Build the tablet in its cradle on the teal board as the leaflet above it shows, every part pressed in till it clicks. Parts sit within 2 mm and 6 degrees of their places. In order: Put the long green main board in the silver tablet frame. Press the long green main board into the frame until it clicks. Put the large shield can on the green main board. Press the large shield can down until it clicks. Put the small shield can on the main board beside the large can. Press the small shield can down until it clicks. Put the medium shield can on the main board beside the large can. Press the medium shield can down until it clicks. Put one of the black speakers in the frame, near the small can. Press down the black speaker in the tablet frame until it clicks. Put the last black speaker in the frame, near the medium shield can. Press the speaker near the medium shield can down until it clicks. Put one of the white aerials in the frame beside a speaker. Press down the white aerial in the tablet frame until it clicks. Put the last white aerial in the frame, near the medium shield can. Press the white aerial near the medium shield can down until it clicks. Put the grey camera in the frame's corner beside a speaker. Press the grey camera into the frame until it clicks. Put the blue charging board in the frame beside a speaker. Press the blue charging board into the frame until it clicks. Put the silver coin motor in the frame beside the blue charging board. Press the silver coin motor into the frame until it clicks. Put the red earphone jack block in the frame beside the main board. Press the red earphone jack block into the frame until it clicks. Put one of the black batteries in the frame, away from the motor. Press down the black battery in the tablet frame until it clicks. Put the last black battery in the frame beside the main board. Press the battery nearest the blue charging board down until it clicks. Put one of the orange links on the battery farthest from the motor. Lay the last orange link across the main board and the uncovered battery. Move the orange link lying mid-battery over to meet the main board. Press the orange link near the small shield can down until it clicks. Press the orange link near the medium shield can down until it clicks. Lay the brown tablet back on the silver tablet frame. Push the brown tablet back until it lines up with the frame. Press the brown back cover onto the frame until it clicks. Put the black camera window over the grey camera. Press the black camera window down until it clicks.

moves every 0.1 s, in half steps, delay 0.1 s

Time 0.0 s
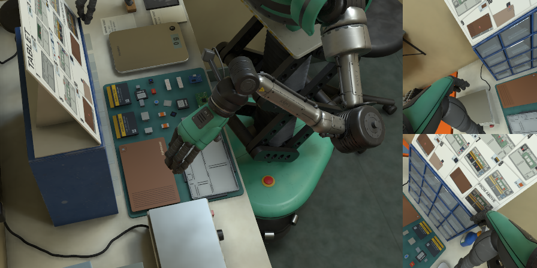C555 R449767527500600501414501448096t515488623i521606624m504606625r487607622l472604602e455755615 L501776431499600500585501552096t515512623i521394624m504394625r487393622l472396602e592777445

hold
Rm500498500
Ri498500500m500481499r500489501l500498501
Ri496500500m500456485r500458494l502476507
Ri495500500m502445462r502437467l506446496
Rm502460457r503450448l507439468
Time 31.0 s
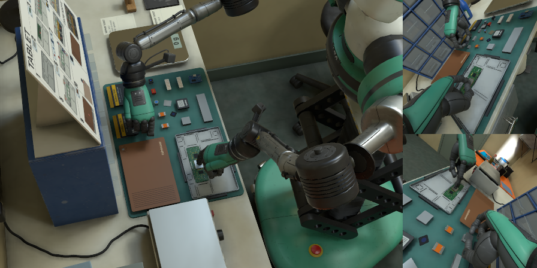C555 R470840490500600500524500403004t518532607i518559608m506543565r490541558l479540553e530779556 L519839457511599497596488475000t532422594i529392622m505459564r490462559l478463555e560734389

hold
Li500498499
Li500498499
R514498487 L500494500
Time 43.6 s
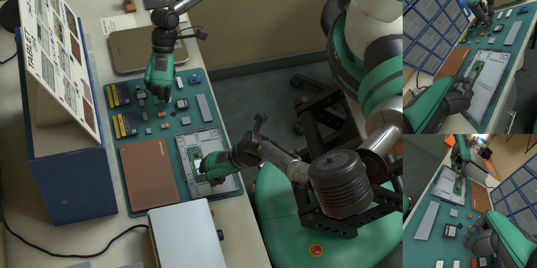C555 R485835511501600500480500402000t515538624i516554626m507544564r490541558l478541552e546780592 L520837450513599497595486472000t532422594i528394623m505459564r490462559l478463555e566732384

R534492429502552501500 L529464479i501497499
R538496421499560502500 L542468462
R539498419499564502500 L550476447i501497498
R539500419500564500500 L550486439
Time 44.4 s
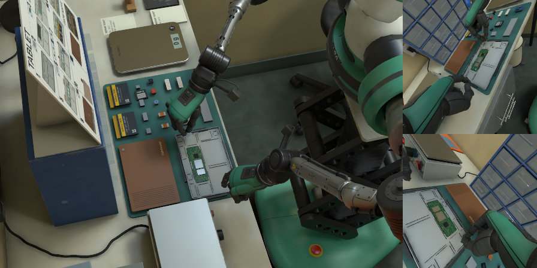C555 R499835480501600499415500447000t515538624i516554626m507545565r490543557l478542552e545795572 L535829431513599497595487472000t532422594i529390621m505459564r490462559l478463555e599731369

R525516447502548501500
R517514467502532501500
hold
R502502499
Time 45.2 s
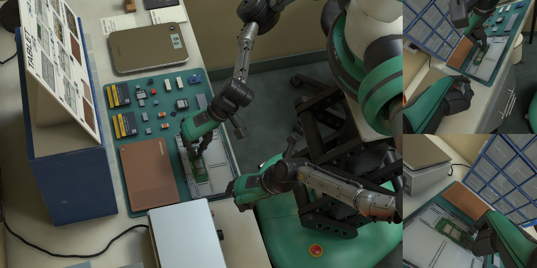C555 R504838470500600500403500475000t515538624i516554626m507545565r490543557l478542552e546800560 L537829427513599496595486472000t532422594i529390621m505459564r490462559l478463555e601731369

R499510502
R499508502
R500506500
hold
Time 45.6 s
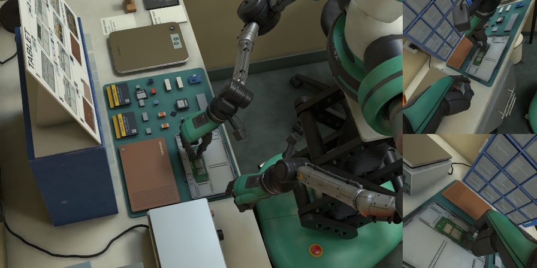C555 R503840470500600500403500475000t515538624i516554626m507545565r490543557l478542552e546800560 L536829427513599496595486472000t532422594i529390621m505459564r490462559l478463555e601731369

hold
R500500500500502500500
Rt501505498i501495498m500500502r500500502l500500501
R500500500500500500500t501499499i500502499r501497504l500499502 L501498498
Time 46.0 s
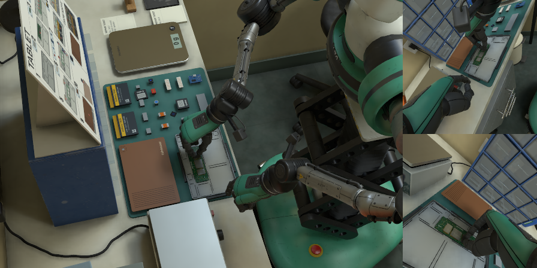C555 R503840470500600500403500476000t515538624i516554626m507545565r490543557l478542552e546800560 L537829427513599496595486472000t532422594i529390621m505459564r490462559l478463555e601731369

Rt500496500i499506500m500499505r500499504l500499505
Rt500495500i499507500l500499503
Rr500500502l500499502
Rt500498500m499500502r500500502l500500502
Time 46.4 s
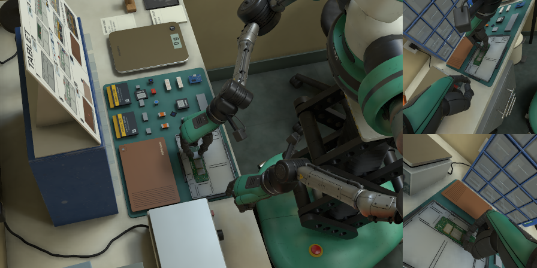C555 R503840470500600500403500476004t515533624i516560625m507544570r490541562l478540556e546800560 L537829427513599496595486472000t532422594i529390621m505459564r490462559l478463555e602731369

Ri500501500m499500502r500500502
Rm500500502r500500502l501500502
Rm500500502r500500502
R500498500m500500502 L498500506
R500488500r500500501l500499501 L491500526
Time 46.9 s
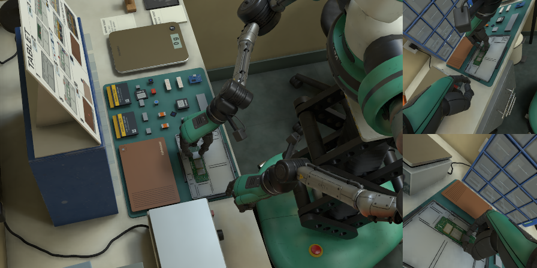C555 R504839470500600500403500476005t515532624i516561625m506544573r490541565l478540559e546800560 L536829428513599496595486472000t532422594i529390621m505459564r490462559l478463555e601731369

R498478506r500499501 L482500551
R493474527 L471502569
R487476555e497484549 L462502579
R483482576l501500500e502480569 L457502580
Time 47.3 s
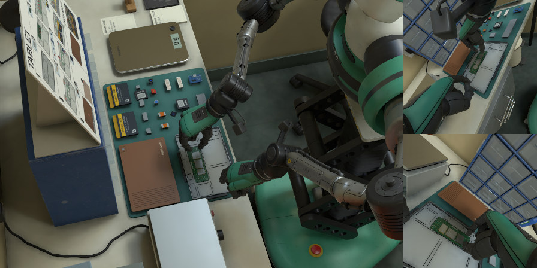C555 R502834478500600500403500476005t515532624i516561625m506544574r490540566l478539559e546798565 L530829443514599496595486472000t532422594i529390621m505459564r490462559l478463555e583729375

R479486583e510480575 L455504579
R481492586e519478576 L454508577
R480494588e521474576 L453510572
R480496588e523472575 L462514556
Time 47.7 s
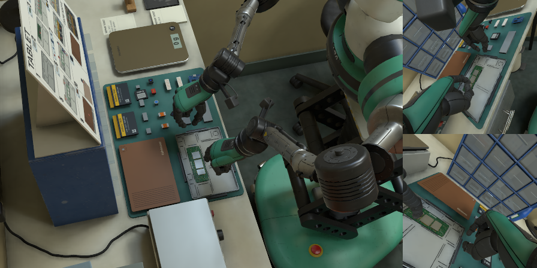C555 R497833496500600500403500476005t515532624i516561625m506544574r490540566l479539559e549793581 L520831459514599496595486472000t532422594i529390621m505459564r490462559l478463555e564729388

R479498583e525470569 L473518538
R483502570 L485512519
R488508551
R495506526
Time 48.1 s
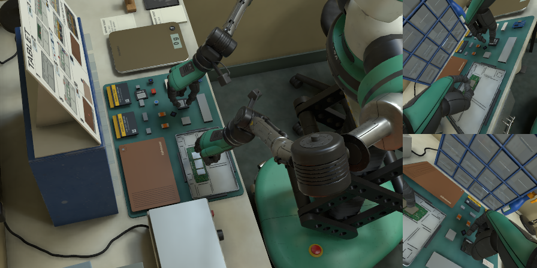C555 R494833509500600500403500475005t515532624i516561625m506544574r490540566l479539559e554788593 L517834463514599496595486472000t532422594i529390621m505459564r490462559l478463555e558731393

R498502508
R500500500
hold
hold
Rt500496501i499506501
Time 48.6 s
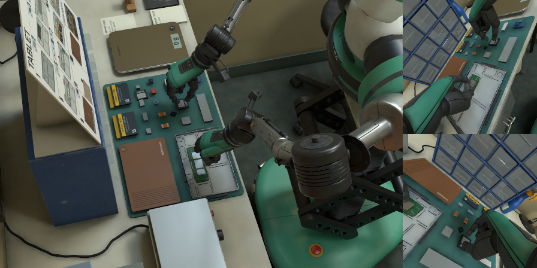C555 R494834510500600500403500476005t515532624i516561625m506544574r490540566l479539559e554788594 L517834463513599496595486472000t532422594i529390621m505459564r490462559l478463555e558731392

Rt500482503i499521503
Rt500467501i499535500
Rt500462498i500536497
Rt501472496
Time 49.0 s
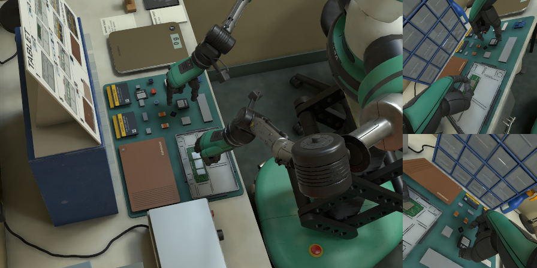C555 R494834510500600500403500476053t515502626i514595626m506544574r490540566l479539559e554788594 L517834463513599496595486472000t532422594i529390621m505459564r490462559l478463555e558731392

Rt500486497
hold
hold
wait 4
R499502502t500508501i500490501 L499512502
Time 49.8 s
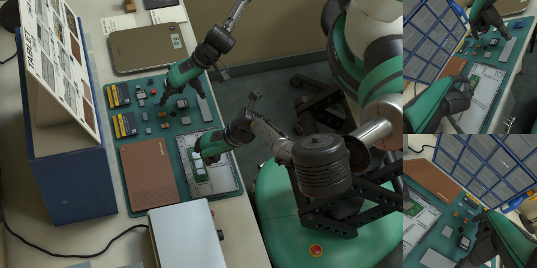C555 R494834510500600500403500476071t515488623i515605624m506544574r490540566l479539559e554788594 L517834463513599496595486472000t532422594i529390621m505459564r490462559l478463555e558731392

R498504506t500514501i500485501 L499526502
R498506508t500514499i500484495 L502526501
R500508506t500511494i500486487 L502518501
R500508506t500511488i501488484 L500508500
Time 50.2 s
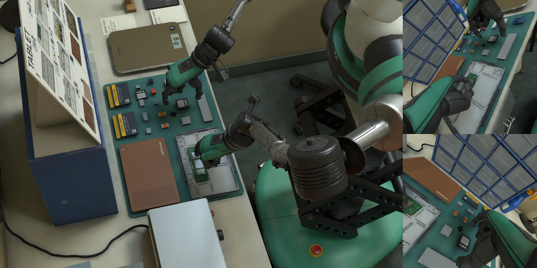C555 R494835511500600500403500476045t515505622i515584619m506544574r490540566l479539559e555788595 L517838463513599497595486472000t532422594i529390621m505459564r490462559l478463555e557735393

R500508506t501511485i502490489 Li500500501
R498508506t501510488i501497495 L500504500
R498508506i500498499
R498508506i500497500
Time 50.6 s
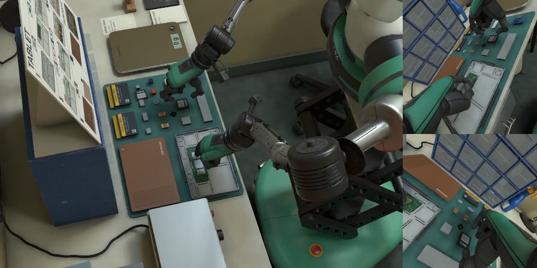C555 R494837512500600500403500476028t516517607i516576608m506544574r490540566l479539559e556788595 L517838463512599497595487472000t532422594i529391622m505459564r490462559l478463555e557735393

R499510504t500502499i500499499 Li500498499
R499508502t500503499i500497499m500500499r500500499l500500499 Li500500499
R500506500t500502500i500499500m500499500r500500501l500500501 Li500498499
Rr500501500l500500501 Li500499499
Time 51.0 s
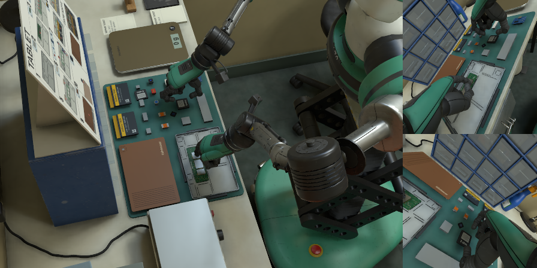C555 R494839513500600500403500476023t516520606i517573607m506543574r490540566l479539560e556788596 L517838463512599497595487472000t532422594i529391621m505459564r490462559l478463555e557735393

Rt500503500i500496499m500500498r500501498l500500498
Rt500499500i500499500m500500501r500500499l501500500
Rt500502499i500498499m500500499l500500499
Rt501500500i500502501m500500502r500500502l500500501 L501504498
R498498499m500500501r500500501 L502512499i499500500e494500507
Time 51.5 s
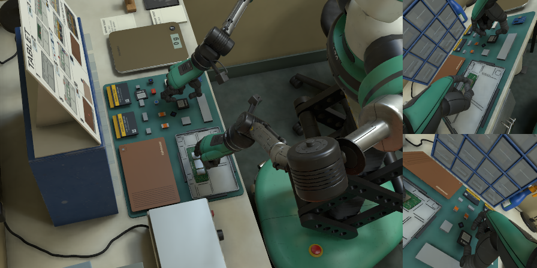C555 R494839513500600500403500476020t516522606i517571607m506543573r490540565l479539559e556788596 L517838463512599497595487471000t532422594i529390621m505459564r490462559l478463555e557735393

R498496499t500499501 L502520499i499500501e491504510
R498498499 L503520497e491502510
R498504499
Li501500500
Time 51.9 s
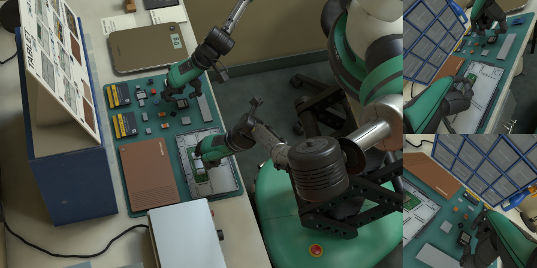C555 R494838513500600500403500476022t517521607i517572608m506543574r490540566l478539559e556788595 L518839463510599498595490471000t532422594i528390622m505459564r490462559l478463555e557736393

L501516496496500493500i501500500
hold
hold
L501516498
R498502501
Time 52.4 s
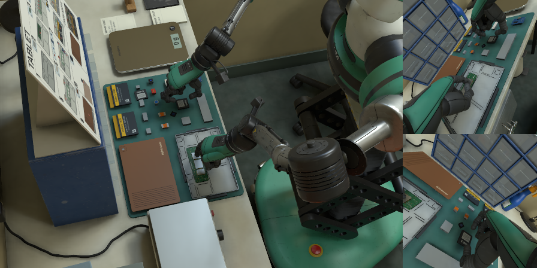C555 R494838513500600500403500476022t517521607i517572608m506543574r490540566l478539559e556788595 L518839463510600498595490471000t532422594i529390622m505459564r490462559l478463555e557736393

L499508498494498490500
L499492498492498485500e492482514
L504478487492500483500e502470507
L519466468494502484500e522458487
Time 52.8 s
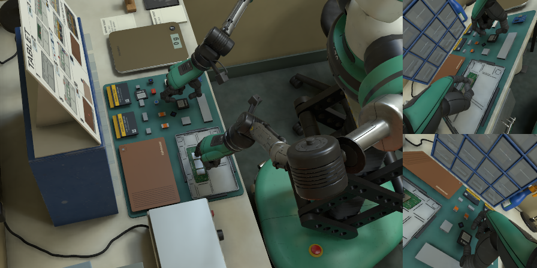C555 R493839513501600500403501476022t517521607i517572608m506543574r490540566l478539559e556788596 L518836461517598495594482472000t532422594i529390622m505459564r490462559l478463555e557733393

L535466447495502486500e544458467
L543468433495502488500
L548478424497502489500
L546484422497502489500
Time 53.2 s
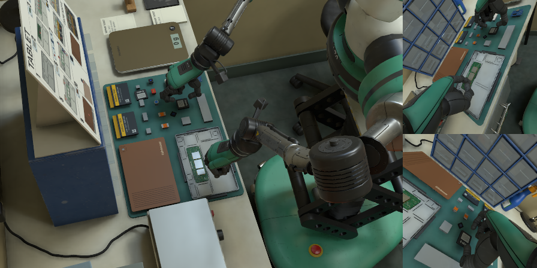C555 R494839513500600500403500476022t517521607i517572608m506543574r490540566l478539559e557788595 L526831448523597492592475471000t532422594i529390622m505459564r490462559l478463555e569725385

L541486420497504489500
L537488417495504488500
L531492424495504488500
L523496440497504489500
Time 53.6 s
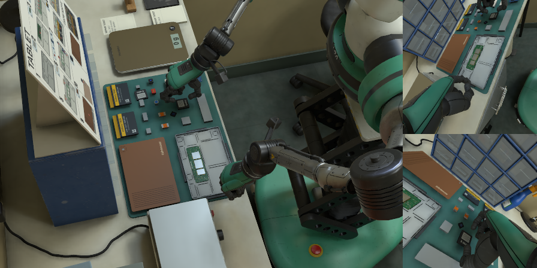C555 R494839513500600500403500476022t517521607i517572608m506543574r490540566l478539559e557788596 L534828431530595489590468470000t532422594i529390622m505459564r490462559l478463555e584722376

L511498460496502491500
L505498481
hold
hold
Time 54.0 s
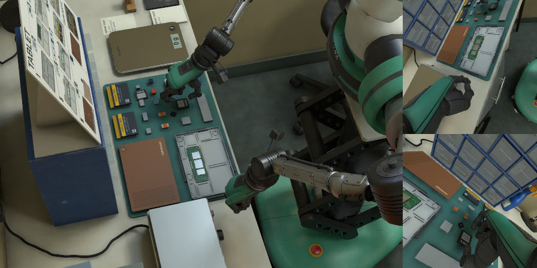C555 R494839513500600500403500476022t517521607i517572608m506543574r490540566l478539559e557788596 L536828426534593488588464469000t532422594i529390622m505459564r490462559l478463555e588722375

hold
hold
L500498494
L500496485498496501500
L501492475496494501500
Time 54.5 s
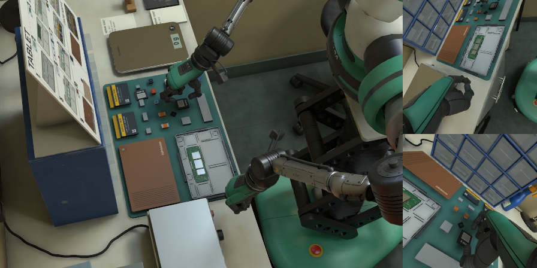C555 R494839513500600500403500476022t517521607i517572608m506543574r490540566l478539559e557788595 L536827424534593487589464471000t532422594i529390622m505459564r490462559l478463555e589722375

L503488468495492503500
L507486460495490503500
L510486457495488503500
L512486458495486503500
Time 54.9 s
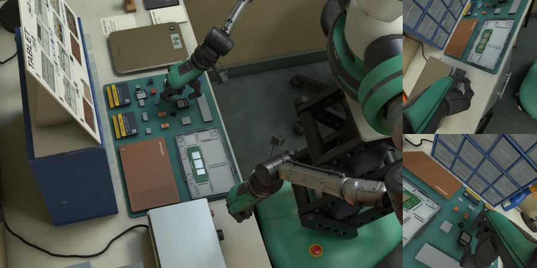C555 R494839513500600500403500476022t517521607i517572608m506543574r490540566l478539559e557788596 L537824415533594487592465480000t532422594i529390622m505459564r490462559l478463555e598723372

L513488460496486501500
L516488465498486501500e548520490
L516490473499486502500e553532488
L516494488502488501500e549542487
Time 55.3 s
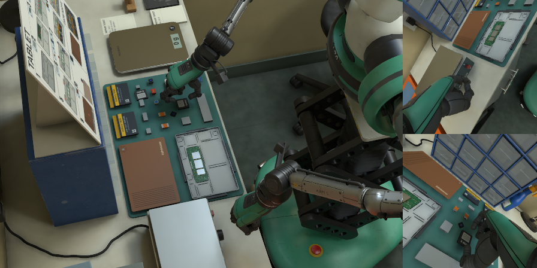C555 R494839513501600500403500476022t517521607i517572608m506543574r490540566l478539559e556788596 L540822409532594489594466489000t532422594i529390622m505459564r490462559l478463555e609728369

L513496499504492501500e538548490
L509498511504496501500e532556490
L506498522506498502500e522562494
L503500534508502500500e514564495
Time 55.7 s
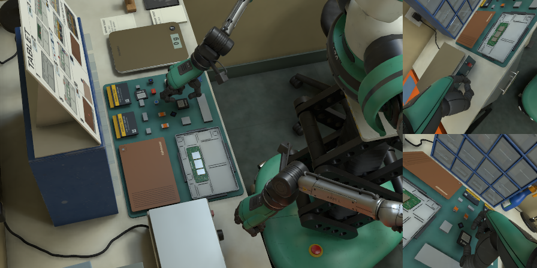C555 R494839513500600500403500476022t517521607i517572608m506543574r490540566l478539559e557788596 L542822410532595494594468492000t532422594i529390622m505459564r490462559l478463555e616739367

L498496545508506500500e504564495
L496494551506510502500e494564498
L493494556505512504500e485562502
L492492558505514504500e474548503
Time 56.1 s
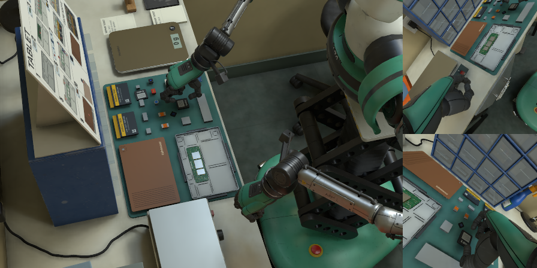C555 R494839513500600500403500476022t517521607i517572608m506543574r490540566l478539559e557788596 L541821421531595497594469484000t532422594i529390622m505459564r490462559l478463555e615752366

L491488556503516503500e468540504
L494488552501518502500e465536505
L494486546499516502500e465528505
L493488540497516503500e465520505
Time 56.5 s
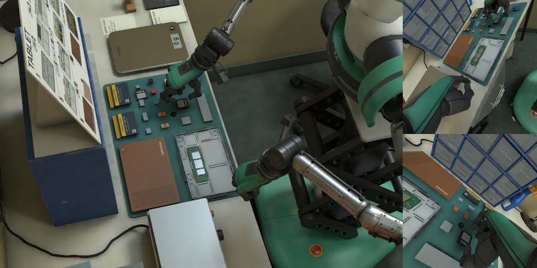C555 R494839513500600500403500476022t517521607i517572608m506543574r490540566l478539559e556788596 L539818433528596494592471472000t532422594i529390622m505459564r490462559l478463555e608760367

L495488534497514503500e469516506
L499490527499510502500e478512506
L499494520499508502500e482506503
L499496512e487502503
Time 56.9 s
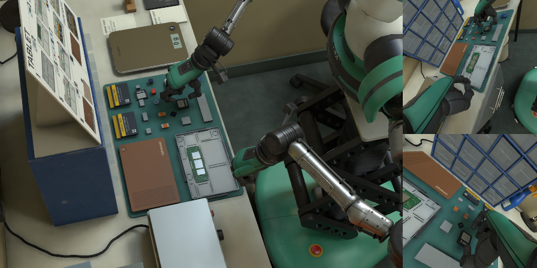C555 R494839513500600500403500476022t517521607i517572608m506543574r490540566l478539559e556788596 L539817438526596491590473465000t532422594i529390622m505459564r490462559l478463555e603762368

hold
L501498502500502500500
hold
L500500500500500500500
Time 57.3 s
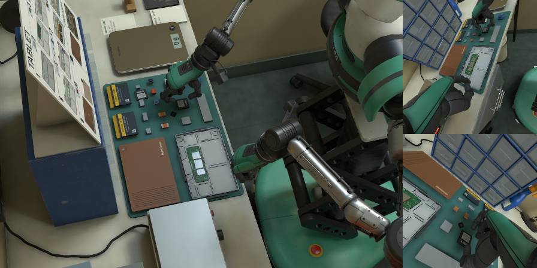C555 R494839513500600500403500476022t517521607i517572608m506543574r490540566l478539559e556788596 L539817439525596490589473464000t532422594i529390622m505459564r490462559l478463555e602763369

hold
R500496500 L488508515501498502500
R500490500 L469520537502496507500
R498494499 L452530555502494507500
R498506501501502498500 L441536565502494509500
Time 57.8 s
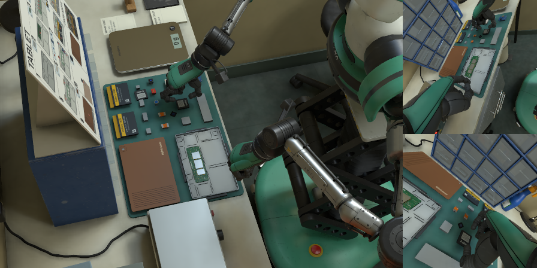C555 R494838513500600500403500476022t517521607i517572608m506543574r490540566l478539559e556788596 L534820444523597492591475466000t532422594i529390622m505459564r490462559l478463555e595770372

R498510499 L438540568504494509500
R500506500500500500500 L440542568503494511500
L451542559503494511500
L464542546503494511500
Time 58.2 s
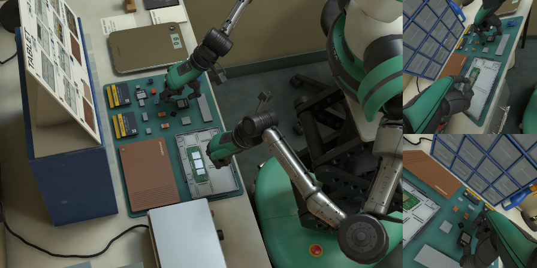C555 R493839513501600500403501476022t517521607i517572608m506543574r490540566l478539559e556788595 L520829459517598495594482470000t532422594i529390622m505459564r490462559l478463555e582783383

L479530525502494509500
L491514510
L499502502501500502500
hold
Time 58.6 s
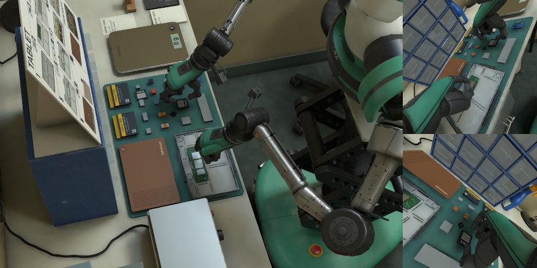C555 R493839513501600500403501476022t517521607i517572608m506543574r490540566l478539559e556788595 L517833463514599496595486472000t532422594i529390622m505459564r490462559l478463555e581786386

hold
L501508496e501496496
L502524494e505498495
L502528494
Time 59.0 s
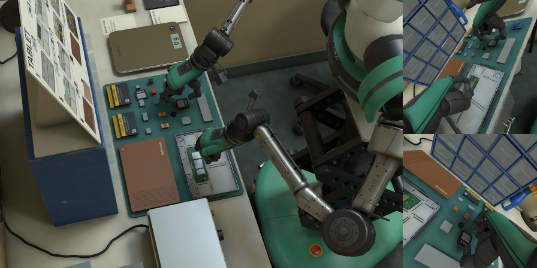C555 R493839513501600500403501476022t517521607i517572608m506543574r490540566l478539559e556788595 L517835462513599496595486472000t532422594i529390622m505459564r490462559l478463555e581786386

L501520498
L500510500
L498504499
L497502497
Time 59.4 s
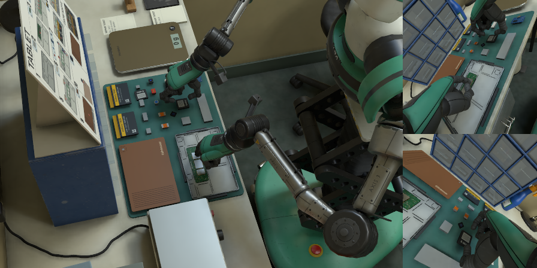C555 R493839513501600500403501476022t517521607i517572608m506543574r490540566l478539559e556788595 L517838462513599496595487472000t532422594i529390622m505459564r490462559l478463555e582786386

L497502497
L497502497
Li499499499
L499496498
